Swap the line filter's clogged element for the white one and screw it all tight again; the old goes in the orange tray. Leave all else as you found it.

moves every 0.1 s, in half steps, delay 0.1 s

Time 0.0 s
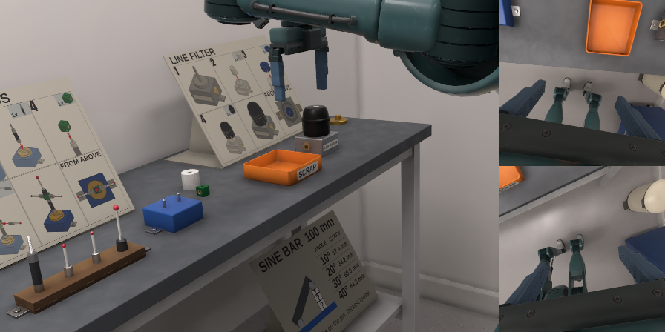C517 R590536566501600500573499568110e662493582 L515554542500600500572500569110e490501472

hold
B503498500
B510493500
B521486500
B531479500
B539473500
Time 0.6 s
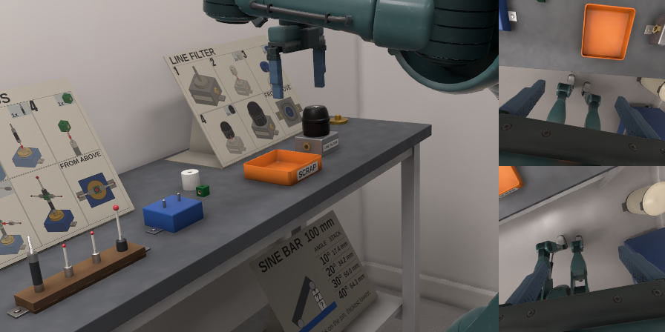C517 R589536575501600500573499568110e660493592 L514553551500600500572500569110e489501481

B544469500
B548466500
B549466500
B548467500
B544469500
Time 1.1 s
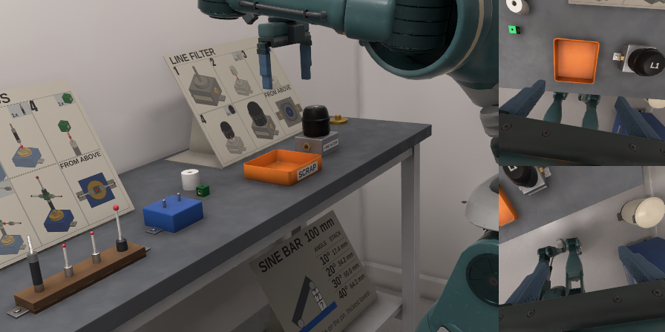C517 R585536603501600500573500569110e657493616 L510554579500600500572500569110e485501505

B538473500
B530479499
B522486499
B511493500
hold
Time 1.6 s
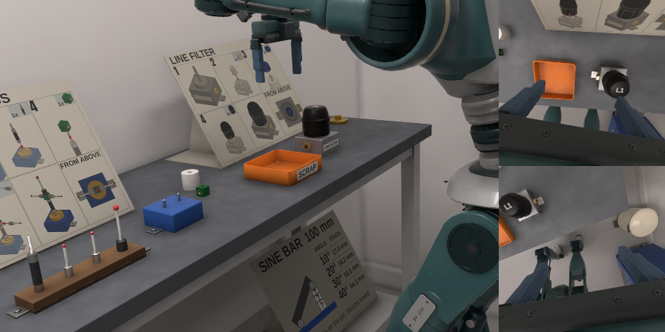C517 R582536623501600500573500568110e653493638 L506554599500600500572500569110e482501528

hold
hold
hold
hold
hold
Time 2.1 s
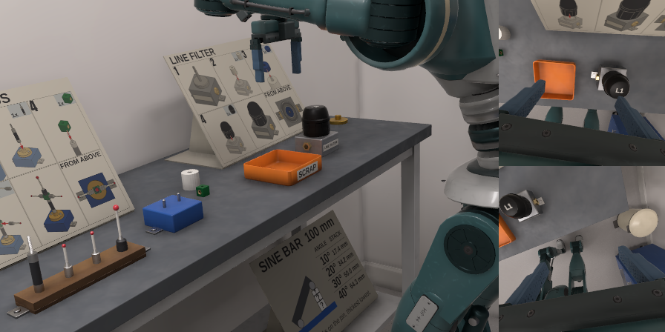C517 R582536623501600500573499568110e653493639 L506554599500600500572500569110e481501529

R498500500500504500500 L498500498
R490506498500520500500 L495500485
R477514495500544500497 L489500469
R461524493500572500500 L480500446
R451530491500596500496e454482506 L473500428
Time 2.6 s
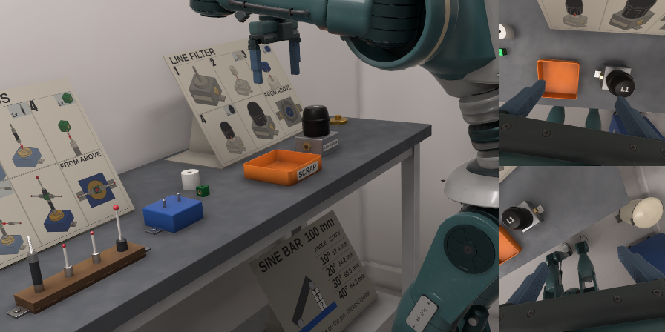C517 R578538622501600500586499551107e651493640 L505554595500600500572500569110e480501526

R445536489500610500500e446480504 L468500415
R441536489500616500500e440480503 L467500410
R441536489500616502500e438486502 L468500408
R439536490500618502495e438486500 L467500410
R441536489500618502500e435488495 L470500417
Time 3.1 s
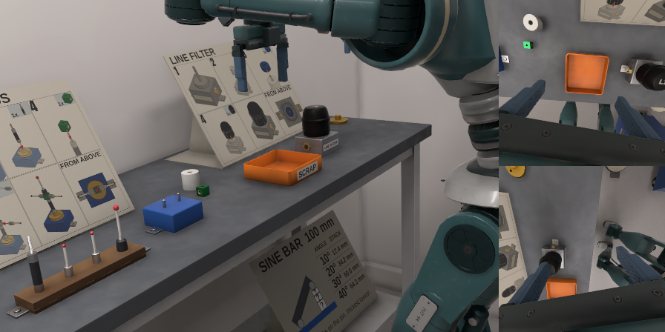C517 R563547620501600500588499453100e636488641 L497553572500600501572499569110e472502504

R441536489500618500500e434490493 L473500428
R441536489500618500500e434492491 L481500448
R441536489500616502495e435492489 L487500466
R441536489500616502500e434492485 L493500484
R441536490500616500497
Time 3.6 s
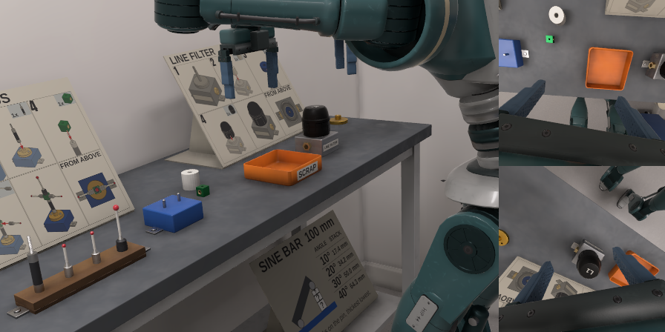C517 R546558616500600500490500400094e615485638 L491554557500600501572499569110e470504485

R441538489500618500500
R441536489500616500500
R445532489500610502500
R449530490500600502497
R463522493500574500500
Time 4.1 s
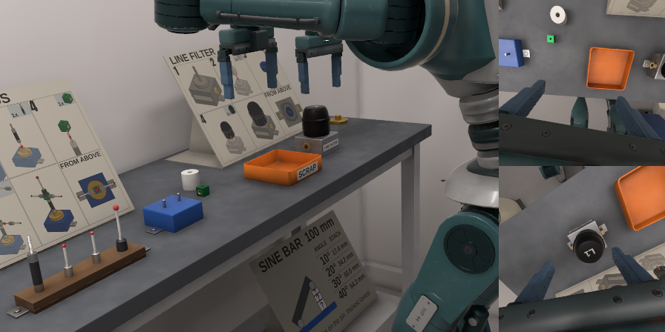C517 R532567614500600500414500449088e601486634 L491554557500600500572500569110e470504486

R476516497502548500500
R488508497502524502500e488494491
hold
R500498500500500500500
hold
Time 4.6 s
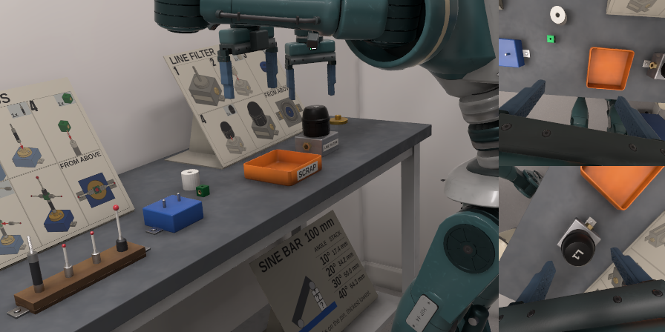C517 R528569613500600500403500478088e594486631 L491554557500600500572500569110e470504486

R502502500
R507516504
R512534509
R511560507
R505576503
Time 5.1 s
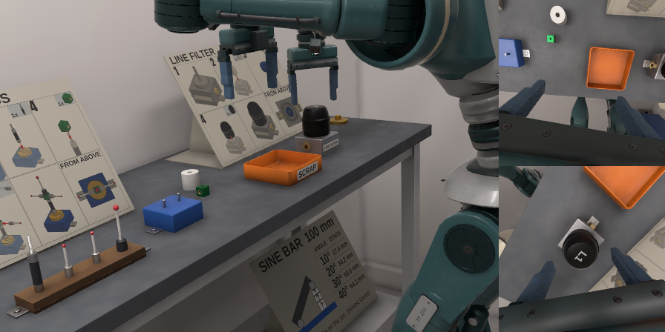C517 R529574614500600500403500477088e595487632 L491554557500600500572500569110e470504486

R500574500
R498558500
R500536500
R500518500500500500500
R500508500
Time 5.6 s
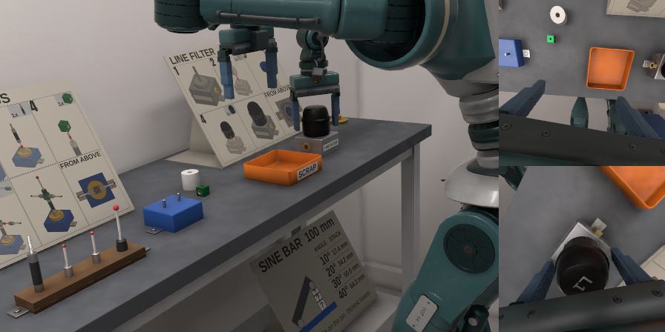C517 R529589614500600500403500477088e591496633 L491554557500600500572500569110e470504486

hold
hold
R500498500500500500466
hold
hold
hold
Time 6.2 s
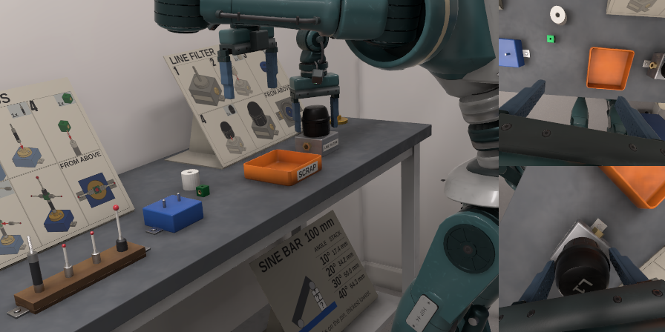C517 R529590614500600500403500477074e591496633 L491554557500600500572500569110e470504486

hold
hold
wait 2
R502500500500462500500
R502498500500422500500
R502498500500396500500
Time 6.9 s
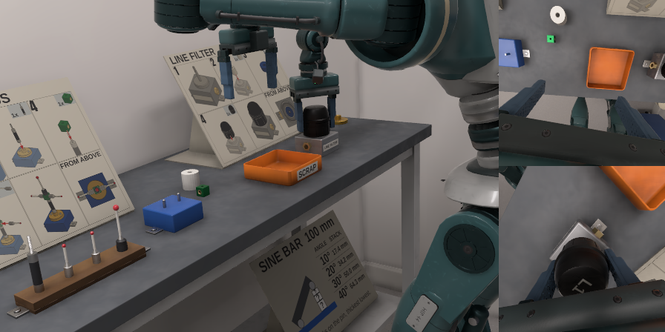C517 R529590614500600500408500461070e591498633 L491554557500600500572500569110e470504486

R502496500500388500500e505510505
R502496500502386500500
R502496500502386500500
R502496500502386500500
R502496500502386500500
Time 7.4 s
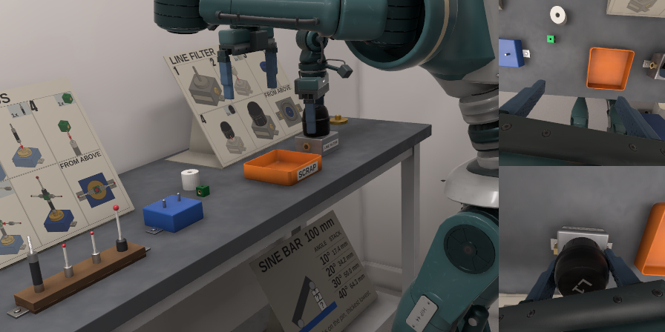C517 R529590614500600500474500403070e593500634 L491554557500600500572500569110e470504486

R502496500502386500500e503506503
R502496502502386500500
R502496502502384502500
R502496502502384502500
R502496502502386502500e505502503
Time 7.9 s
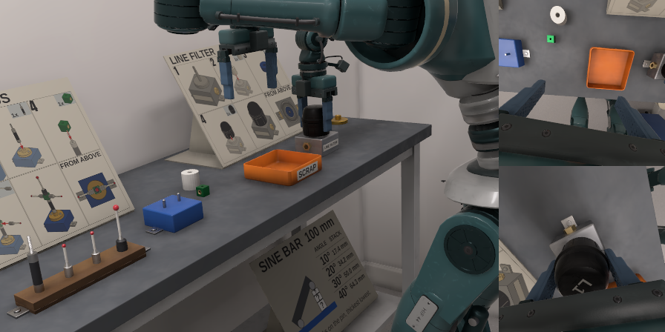C517 R529590614501600499577499436070e594504636 L491554557500600500572500569110e470504486

R502496502502386502500
R502496502502386502500
R502496502501386504500
R502496502501386504500
R500496502501384504500e505502503
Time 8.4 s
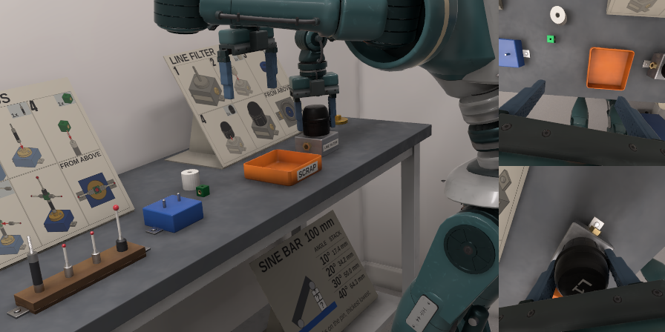C517 R529589614502600500594499534070e594506636 L491554557500600500572500569110e470504486

R500496502499386504500
R500496502500388502500
R500496502500394502500
R500496502498406502500
R500496502498444502500
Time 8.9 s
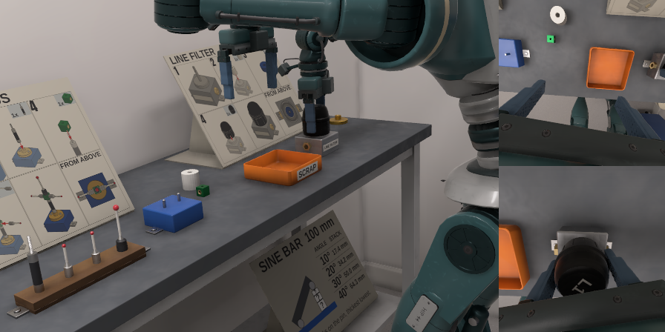C517 R529589614501600501530499595070e595508637 L491554557500600500572500569110e470504486

R500496500498480502500
hold
hold
R500500500500500500500
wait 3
R500500500500500500510
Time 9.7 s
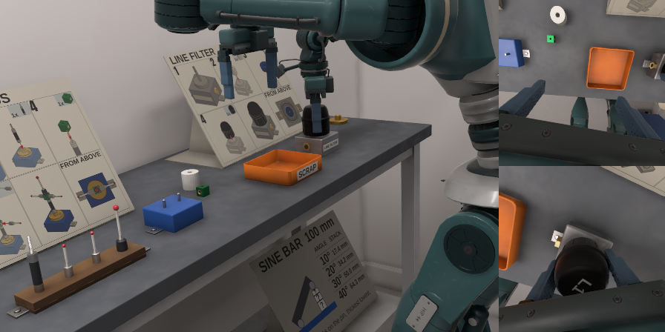C517 R529589614500600501505499600070e595508637 L491554557500600500572500569110e470504486

R500500500500500500509
hold
hold
R500500500498512500500
R500500500498542500500
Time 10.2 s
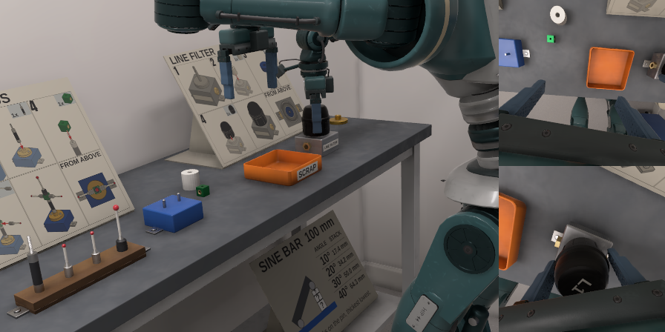C517 R529589614500600501506499600079e595508637 L491554557500600500572500569110e470504486

R500500500498572500500
R500500498500594500500
R500500500500608500500
R500500500500612500500e497490497
R500500500498614500500
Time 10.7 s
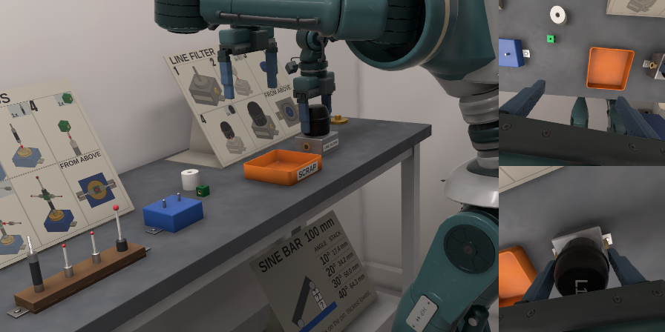C517 R529589614500600500574500568079e595508637 L491554557500600500572500569110e470504486

R500500498498612500500
R500500500500612500500
R500500500500612500500e497490497
R500500500500614500500
R500500500498614500500
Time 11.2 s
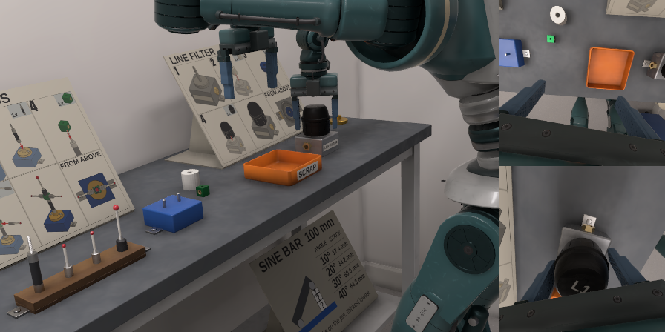C517 R529589614500600500596500472079e595506637 L491554557500600500572500569110e470504486

R500500500498614500500
R500500500500614500500e498488498
R500500500500612500500
R500500500500614500500
R500500500498614500500e493488494
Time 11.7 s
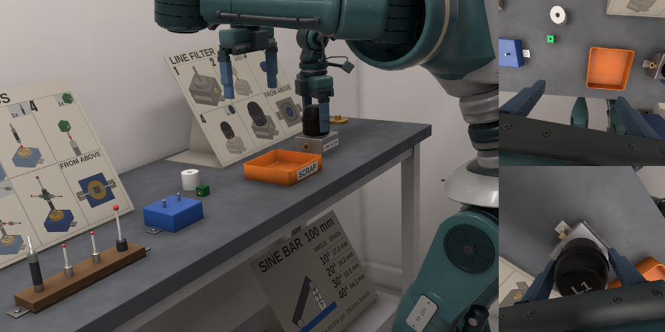C517 R529589614500600500524500403079e594504636 L491554557500600500572500569110e470504486

R500500500498614500500
R500498500500612500500
R500500500500614498500
R500500500500608498500
R500500500500594500500
